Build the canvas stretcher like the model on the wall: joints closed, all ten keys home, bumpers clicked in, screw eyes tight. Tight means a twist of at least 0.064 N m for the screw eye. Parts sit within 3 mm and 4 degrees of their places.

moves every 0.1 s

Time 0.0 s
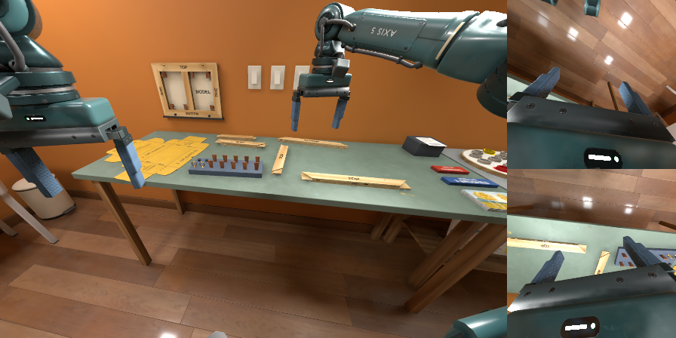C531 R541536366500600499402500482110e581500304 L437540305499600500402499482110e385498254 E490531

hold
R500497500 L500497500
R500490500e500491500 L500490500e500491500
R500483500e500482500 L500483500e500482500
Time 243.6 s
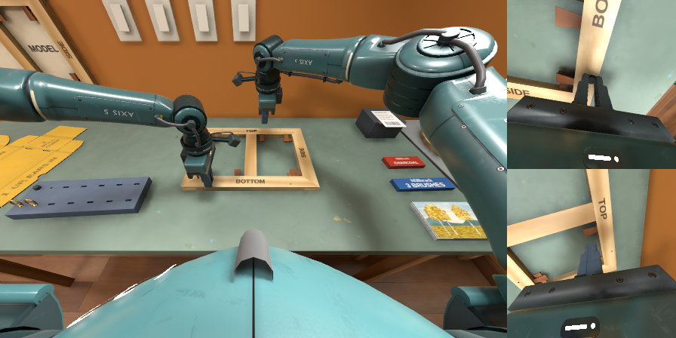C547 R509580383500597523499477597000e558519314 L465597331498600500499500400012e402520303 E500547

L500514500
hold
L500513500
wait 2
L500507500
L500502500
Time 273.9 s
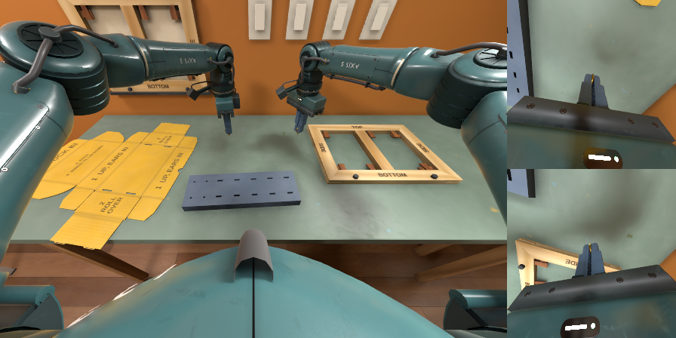C547 R538585376500600500445500583003e577523312 L477583377500600500482500598003e439519313 E500547

L501500503
hold
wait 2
B500499500
B501497500
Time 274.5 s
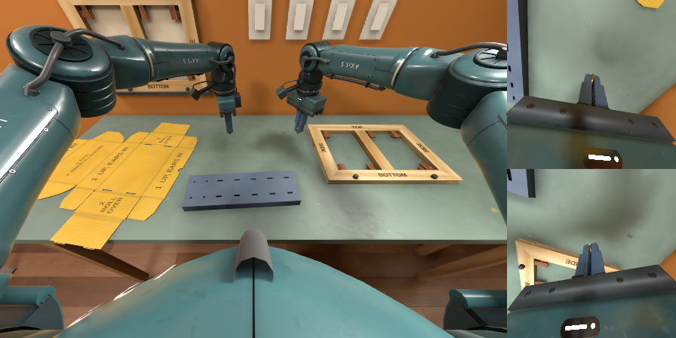C547 R538585376500600500445500583003e577523312 L477583378501600500479500598003e440519314 E500547

B502494500
B503490500
B504487500
B505483500
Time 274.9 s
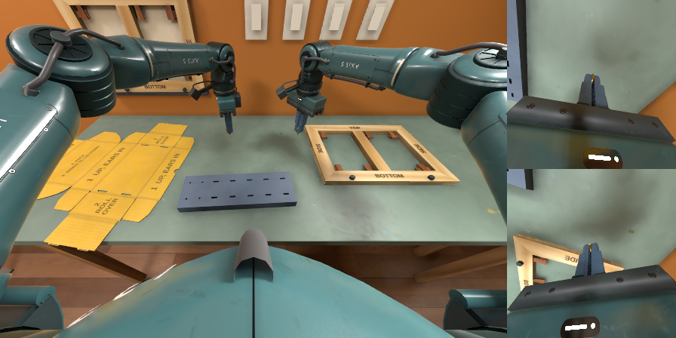C547 R538585376500600500445500583003e577523312 L477583378501600500479500598003e440519314 E500547

B506480500
B507477500
B507475500
L500500500500499500500 B508473500
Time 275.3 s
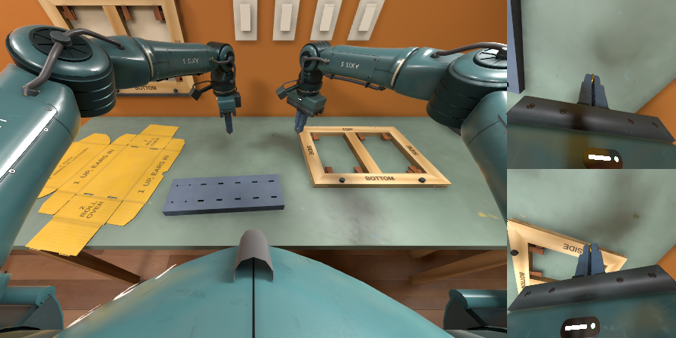C547 R538585376500600500445500583003e577523312 L477583378501600500479500598003e440519314 E500547

B509470500
B510467500
B510465500
B511464500
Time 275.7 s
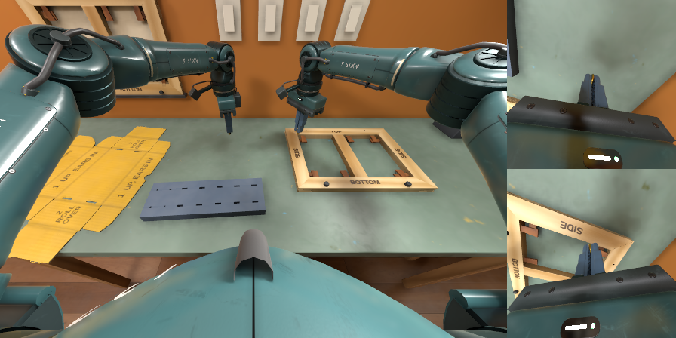C547 R538585376500600500445500583003e579523312 L477583378501600500478500597003e442519314 E500547

B511463500
B512461500
B512460500
B512460500
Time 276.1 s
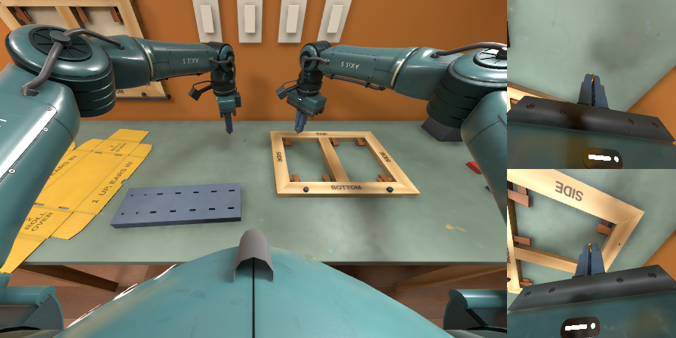C547 R538585376500600500445500583003e579523312 L477583378501600500478500597003e442519314 E500547

B512460500
B512459500
B512459500
B512460500
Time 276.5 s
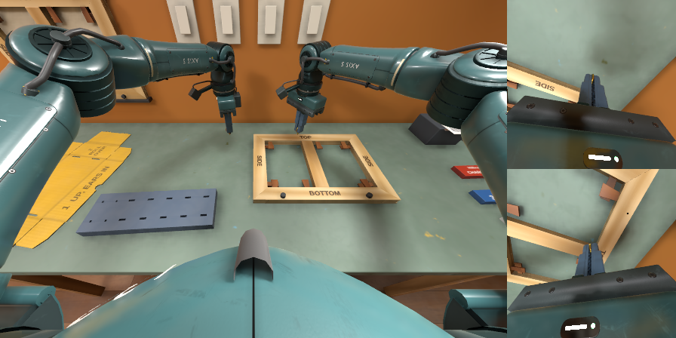C547 R538585376500600500445500583003e577523312 L477583378500600500478500598003e440519314 E500547

B512461500
B512462500
B511463500
B510465500
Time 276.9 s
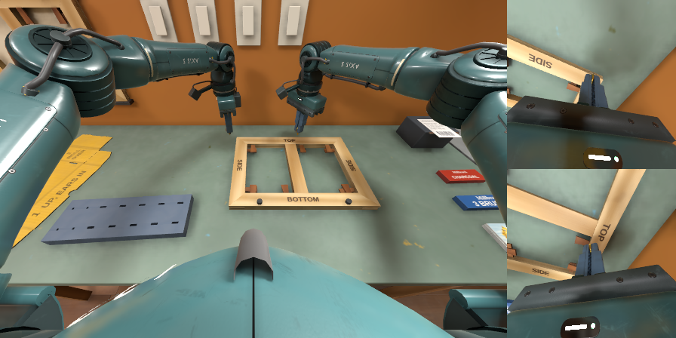C547 R538585376500600500445500583003e577523312 L477583378500600500478500597003e440519314 E500547

B510467500
B509469500
B509471500
B508474500
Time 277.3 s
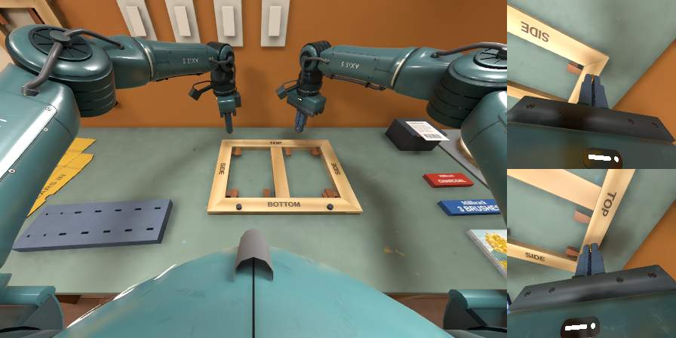C547 R538585376500600500445500583003e577523312 L477583378500600500478500597003e440519314 E500547

B507476500
B506479500
B505482500
B504486500
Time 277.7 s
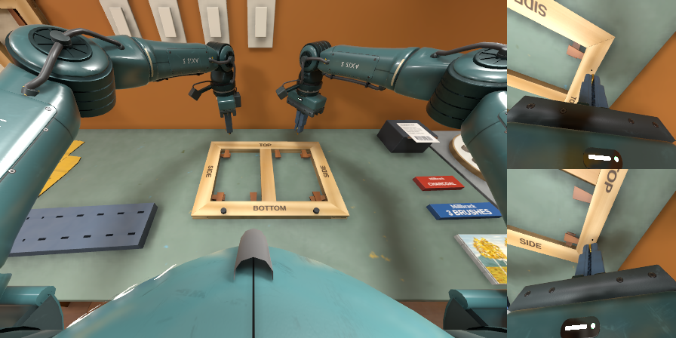C547 R538585376500600500445500583003e576523312 L477583378500600500478500597003e439519314 E500547

B503489500
B503493500
B502496500
hold
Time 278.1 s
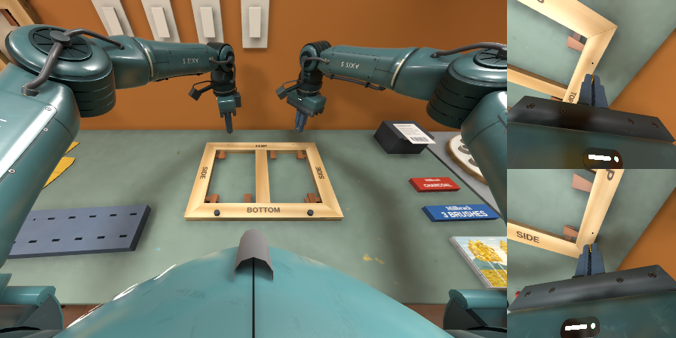C547 R538585376500600500445500583003e577523312 L477583378500600500478500597003e440519314 E500547

hold
hold
hold
R499501500500492500500 L498505501500499500500
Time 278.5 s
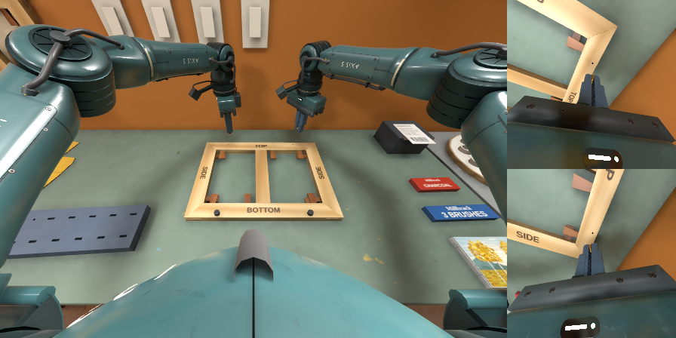C547 R538585376500600500445500583003e577523312 L477583378501600500478500597003e440519314 E500547

R499503500500483500500 L495510501500498500500
R498505500500474500500 L493512501500497500500
R497506501500469500500 L494511501500497500500
R497506501500466500500 L496507501
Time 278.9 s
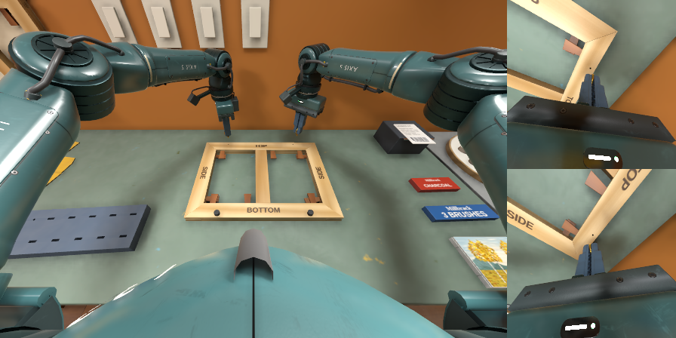C547 R537586376500600500420500560003e577525312 L475587378501600500474500597003e438521314 E500547

R497506501500465499500
R497505500500465499500
R497505500500466500500
R497505500500471500500
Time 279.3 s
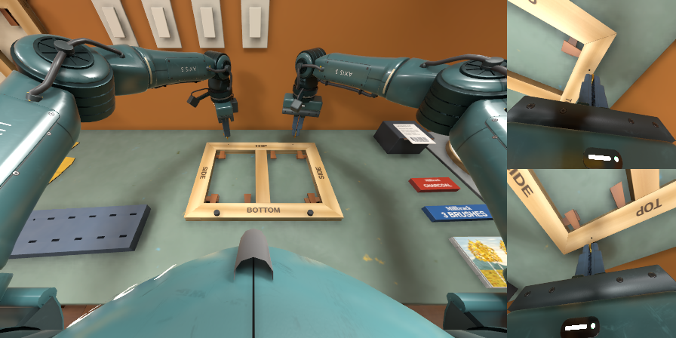C547 R536588377500600500402500520003e576527313 L474588378501600500474500597003e438521314 E500547

R498504501500478500500
R499502500500488500500
R500500500
R500500500500499500500
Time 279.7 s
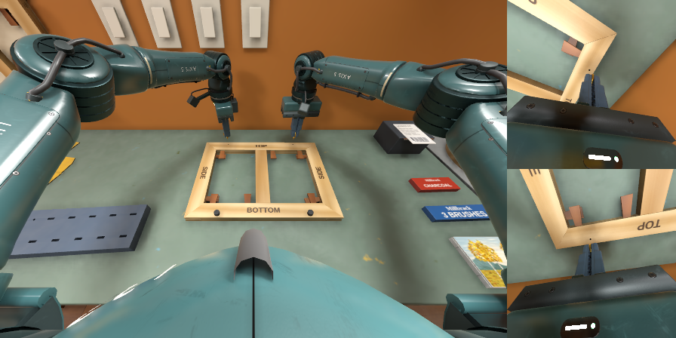C547 R535590377500600500400500494003e576528313 L474588378501600500474500597003e438521314 E500547

hold
R500500500
hold
hold
R501502500500495500500 L500502499500493500500
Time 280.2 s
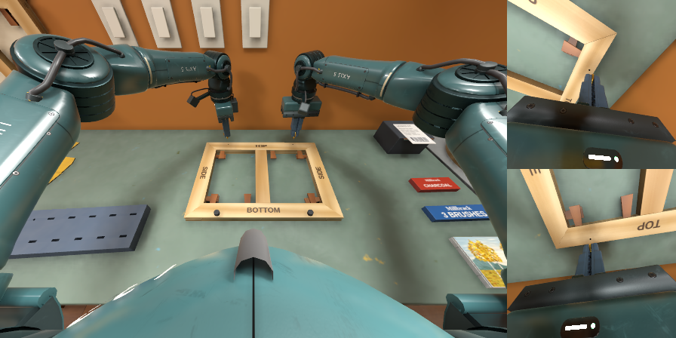C547 R535590377500600500400500493003e575528313 L474588378501600500473500596003e438521314 E500547

R501505499500489499500 L501504499500487500500
R501508499499485499500 L500505499500483500500
R500508499499484500500 L500505498500482500500
R501507499500484500500 L500504498500481500500
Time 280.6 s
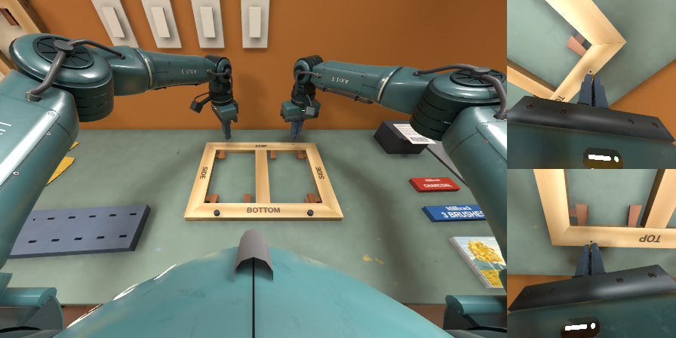C547 R536593376500600499404500472003e575529313 L475590377500600501450500587003e438521314 E500547

R501506499500486500500 L500504498500482500500
R501506499500491500500 L500504499500483500500
R500506500 L500505499500485500500
R500505500 L501505499500491500500
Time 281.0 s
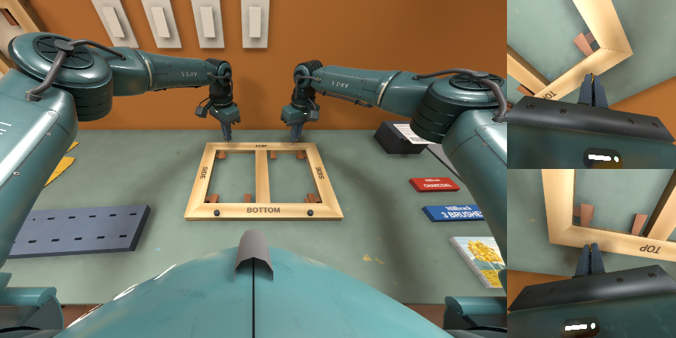C547 R536595376500600500408500461003e576531313 L475592377500600501431499573003e438521314 E500547

R500505500 L501505499
L500505500
L500505500
hold
hold
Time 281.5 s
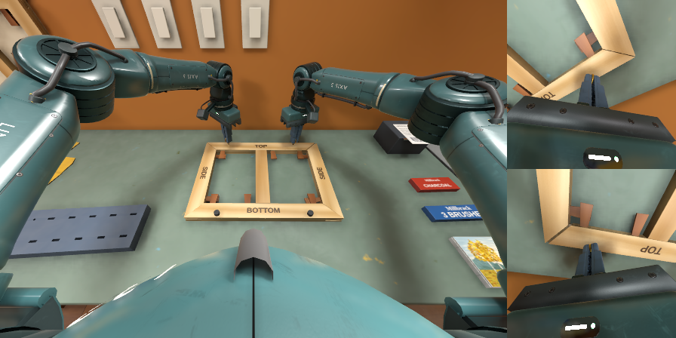C547 R536596376500600499408500461003e576532313 L475593377500600501431499572003e438522314 E500547

L499504500499500500500
hold
hold
R500502501501508500500 L500505500500508501500
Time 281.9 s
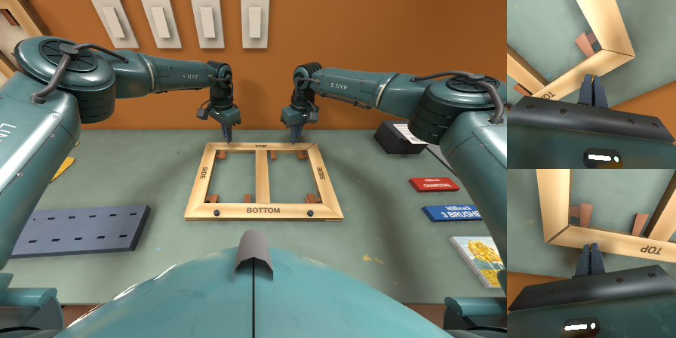C547 R536596376500600499408500461003e576532313 L475593377500600500431500572003e438522314 E500547

R500503501501518500500 L500506500500518501500
R500503501501534500500e500497500 L499506500500534500500
R499503501501548500500 L499506500500548500500
R500503501501555500500 L499506500500556500500
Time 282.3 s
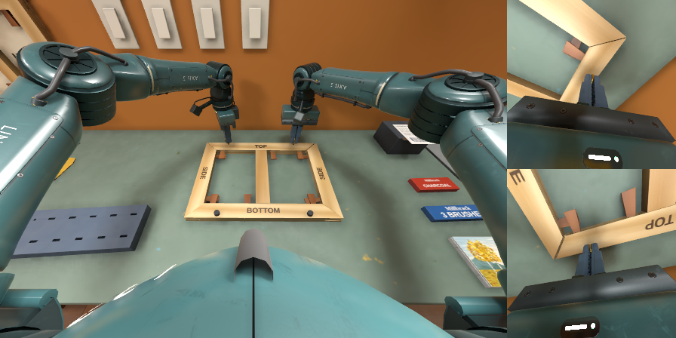C547 R536596376500600499401500515003e575531314 L475593377500600500478500597003e437523315 E500547

R500503501501557500500 L499506500501558501500
R500503501501558500500 L499506501501558500500
R500503501501558499500e498495500 L499506501500557500500
R500503501501557499500 L499507501500557501500
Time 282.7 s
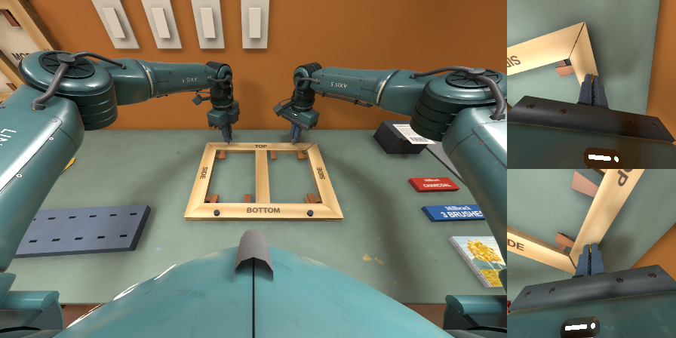C547 R536596376499600499436500577003e575530314 L475593377501600500547500588003e436525315 E500547

R500503501501557499500 L499507501501558501500
R500503501501557499500 L499507501501558500500
R500503500501557499500 L499504501501557500500
R500503500500557500500 L499504501501557500500
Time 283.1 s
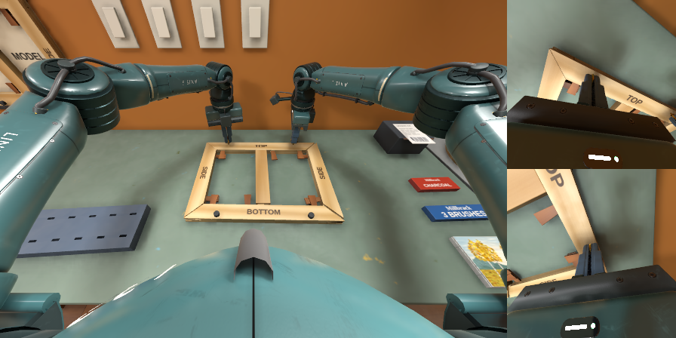C547 R536596376500600500511500599003e575528313 L475594377500600500597500526003e435527315 E500547

R500503500500557500500e497494500 L500504501501558500500e498502500
R500503500500557500500 L500504501501558500500e499501500
R500503500500558500500 L500504501501557500500
R500503500500557500500 L500504501501557500500
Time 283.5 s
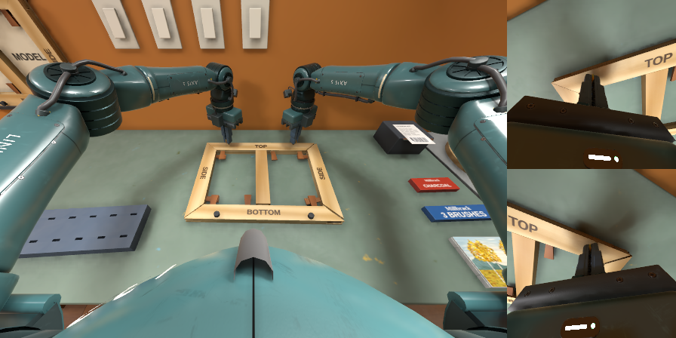C547 R536597376500600500580500559003e574526313 L475594377499600500585500447003e435528315 E500547

R500503500500557500500 L500504501501558499500
R499503500500557500500 L500504501501558499500
R499503500500557500500 L501504500501557499500
R499503500500557500500 L501504500501557499500
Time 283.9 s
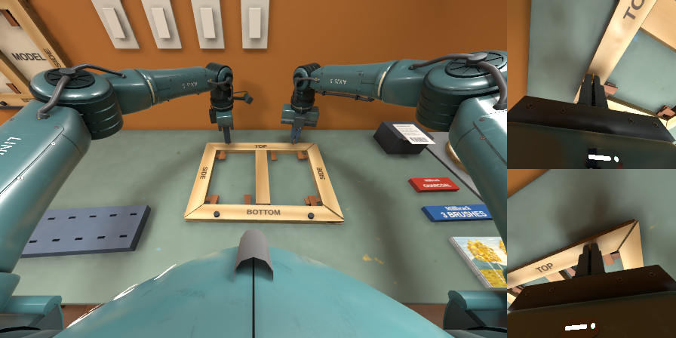C547 R536597376500600500596500472003e573525313 L474594377499600501510501400003e434530315 E500547

R499503500501557500500 L501504500500558499500
R499503500501557500500 L501504500500558499500
R499503500500557500500e495493499 L501504500500557499500
R499503500500557500500 L501504499500557499500
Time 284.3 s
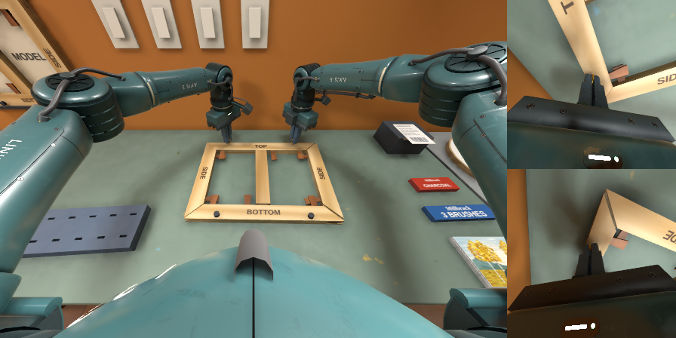C547 R536597376500600499545500411003e572523313 L474594377499600501434500425003e434531315 E500547

R499503500501557500500e498498501 L501503499500558499500
R499503500501557500500 L501503499500558500500
R499503500500557500500 L500503499500558500500
R499503500500557500500 L500503499500557500500
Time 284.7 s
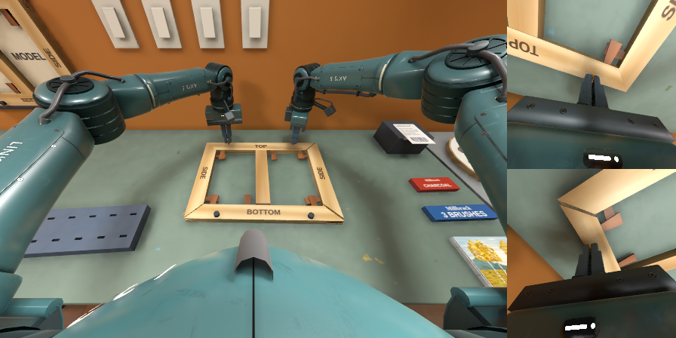C547 R536597376500600500475500403003e571521313 L475594377500600501401500487003e433533315 E500547

R499503500500553500500 L500503500500553500500
R499503500500534500500 L500503500500535500500
R500503501500514500500
hold
